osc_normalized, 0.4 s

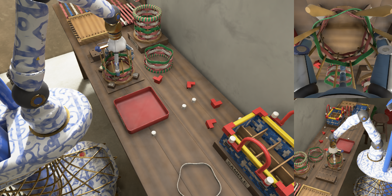R 444 163 87, 2 1 -100, 50 86 2, 136, tips 0 -81 146, 73 44 144, -55 31 147. Base. Camera 195 -593 757, 29 56 -77, 88 -48 -1

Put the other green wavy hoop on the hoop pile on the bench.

[0.001, -0.002, 0.048, 0.003, -0.009, -0.004, -0.70, 0.000, -0.010, 0.002, 0.000, 0.000, 0.000, 0.005, 0.017, 0.004, 0.000, 0.000, 0.000]
